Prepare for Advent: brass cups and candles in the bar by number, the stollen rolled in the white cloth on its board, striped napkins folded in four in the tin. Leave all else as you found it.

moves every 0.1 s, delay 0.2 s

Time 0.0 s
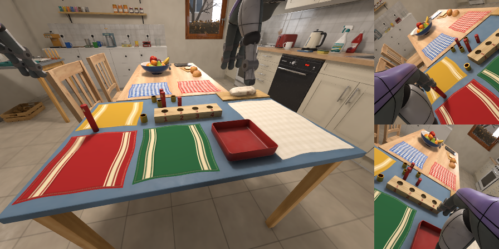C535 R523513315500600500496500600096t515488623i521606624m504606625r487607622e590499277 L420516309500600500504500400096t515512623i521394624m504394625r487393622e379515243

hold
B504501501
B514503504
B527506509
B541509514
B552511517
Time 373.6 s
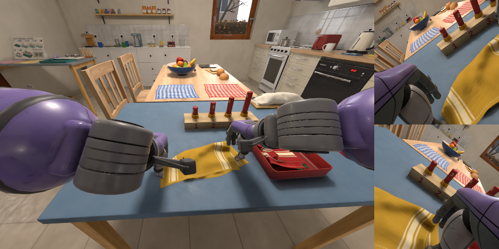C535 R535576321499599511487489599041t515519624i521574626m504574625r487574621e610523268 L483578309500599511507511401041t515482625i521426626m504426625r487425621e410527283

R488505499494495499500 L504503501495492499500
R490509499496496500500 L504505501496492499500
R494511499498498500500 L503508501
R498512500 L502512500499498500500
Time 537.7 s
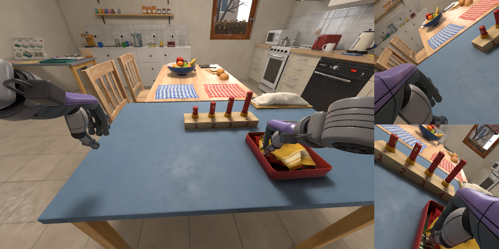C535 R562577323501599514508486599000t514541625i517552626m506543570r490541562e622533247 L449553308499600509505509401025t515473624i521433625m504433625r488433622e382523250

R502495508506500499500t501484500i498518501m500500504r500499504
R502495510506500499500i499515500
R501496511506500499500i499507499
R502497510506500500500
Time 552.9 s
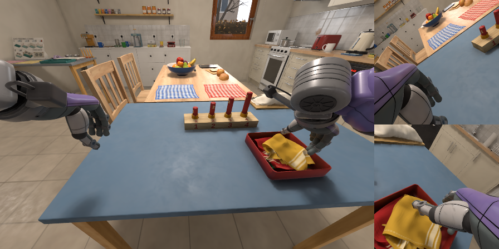C535 R577571316500600500594500535034t572585587i523635605m504634618r485609620e614526263 L449554308499600509505509401025t515473624i521433625m504433625r488433622e382524250

Rt497494505i494478517m499483512r500496503
Rt495479512i491446528m500429519r502455522
Rt485466511i493421520m501400487r505411505
Rt473458502i497435507m502419459r507411465
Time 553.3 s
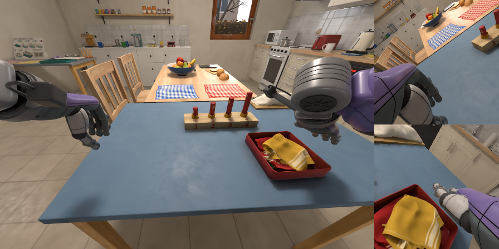C535 R577571316500600500594500535020t557598580i522627612m504639613r483638603e614526263 L449554308499600509505509401025t515473624i521433625m504433625r488433622e382524250

Rt471462494i500464498m501463457r506445449
Ri500492498m501492479
Rt490489497i500496499r500498489
Rt495498497m501500495r500500495
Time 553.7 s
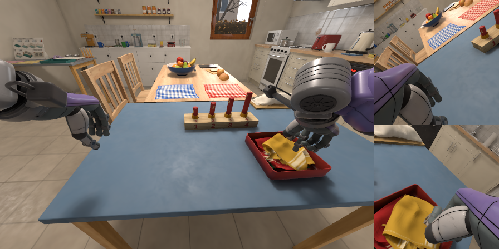C535 R577571316500600500594500535000t529551585i517552626m505544581r490540575e614526263 L449554308499600509505509401025t515473624i521433625m504433625r488433622e382524250

R501500499t499499498i500497499r500501496
R504500499500502500500t499499498m500500497
R508500498500504500500t499499499
R511501498500505500500
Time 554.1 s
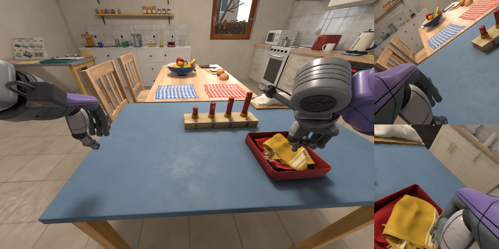C535 R577571315500600500594500535000t522545581i517548625m507544575r490540566e614526262 L449554308499600509505509401025t515473624i521433625m504433625r488433622e382524250

R515501497500506500500e504498491
R518502496500508500500e505495489
R519503495500507500500
R517505495500505500500
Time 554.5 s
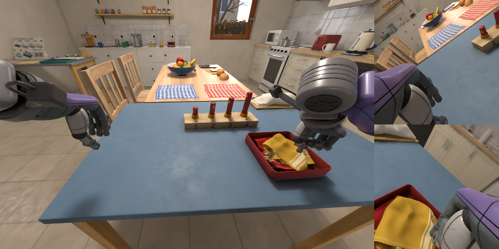C535 R582571314500600500596500528000t521544580i517548625m506544575r490540566e616526259 L449554308499600509505509401025t515473624i521433625m504433625r488433622e382524250

R515505496
R512506497
R509506497
R506504498
